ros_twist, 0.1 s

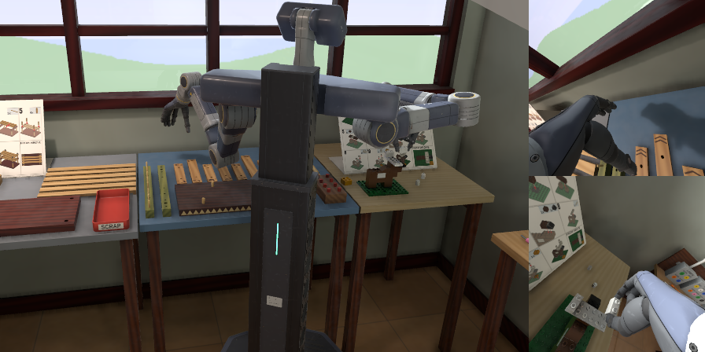R 492 -294 172, 0 1 -100, 48 -88 -1, 15, tips 15 25 124, 15 66 125, 7 45 63, -10 43 56, -22 42 51. L 433 580 167, 0 0 -100, -50 -87 0, 96, tips 15 12 123, 21 -106 124, 4 -106 125, -13 -107 122, -28 -104 102. Base. Camera -1363 -300 804, 88 25 -39, 29 -96 3

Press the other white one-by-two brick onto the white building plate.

right_twist: {linear: {x: -0.063, y: 0.024, z: -0.073}, angular: {x: 0.00, y: 0.00, z: 0.00}}
right_gripper: {position: 0.000}
right_thumb: {thumb_x: 0.000, thumb_y: 0.000, thumb_z: 0.000}
right_index: {index_x: 0.000, index_y: 0.000, index_z: 0.000}
right_middle: {middle_x: 0.000, middle_y: 0.000, middle_z: 0.000}
right_ring: {ring_x: 0.000, ring_y: 0.000, ring_z: 0.000}
right_little: {little_x: 0.000, little_y: 0.000, little_z: 0.000}
left_twist: {linear: {x: 0.000, y: 0.000, z: 0.000}, angular: {x: 0.00, y: 0.00, z: 0.00}}
left_gripper: {position: 0.096}
left_thumb: {thumb_x: 0.000, thumb_y: 0.000, thumb_z: 0.000}
left_index: {index_x: 0.000, index_y: 0.000, index_z: 0.000}
left_middle: {middle_x: 0.000, middle_y: 0.000, middle_z: 0.000}
left_ring: {ring_x: 0.000, ring_y: 0.000, ring_z: 0.000}
left_little: {little_x: 0.000, little_y: 0.000, little_z: 0.000}
cmd_vel: {linear: {x: 0.000, y: 0.000}, angular: {z: 0.00}}
